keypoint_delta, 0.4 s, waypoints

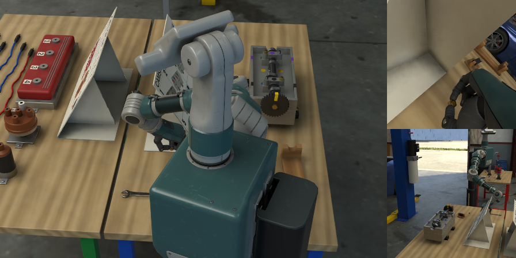R -66 1253 1395, 0 100 1, 97 0 24, 2, tips 18 34 106, 19 58 108, 6 45 65, -10 42 57, -22 41 53. Base. Camera 1308, 0 64 77, 100 0 0

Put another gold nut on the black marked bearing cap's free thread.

R489467470508500491492500503t500502499i500496498m500500500r500500500l500500500
